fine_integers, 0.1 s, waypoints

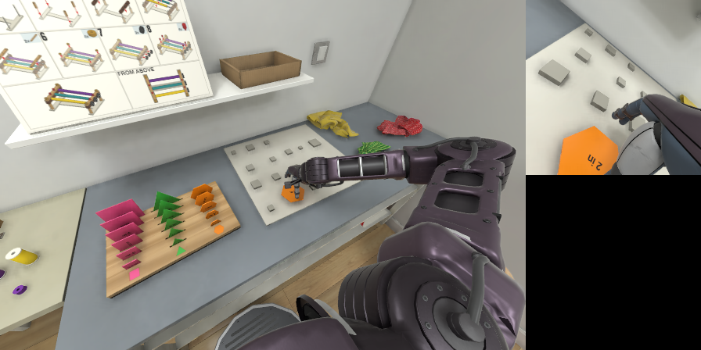R 436 -331 54, 3 0 -100, 97 -25 3, 81, tips 13 -11 103, 20 88 105, 5 90 105, -8 34 55, -18 33 50. Base. Head -28 47. Camera 120 -41 554, 60 -32 -73, -47 -88 0
43593,-33105,5366,24670,19122,299,8060,1302,-1066,10305,2005,8795,10472,535,8970,10495,-803,3391,5515,-1796,3264,4982,0,0,0,-4894,8188

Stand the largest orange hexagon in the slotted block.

43045,-33338,5077,24597,19263,232,7996,1311,-1002,10294,1940,8871,10448,529,8992,10481,-807,3379,5469,-1778,3257,4956,3,-3,-2,-5068,8219
